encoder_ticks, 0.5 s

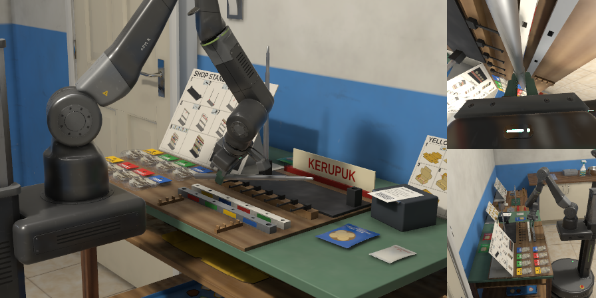R joints 23 46 101 51 52 8, 439 -58 93, 16 60 -78, -91 -22 -36, 15. Torso joints 532. Base. Camera -607 -1383 617, 60 76 -26, 78 -62 1
2311,2575,3192,2626,2644,2138,15,532,0,0,2048

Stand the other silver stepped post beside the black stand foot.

2325,2535,3142,2620,2601,1983,0,532,0,0,2048
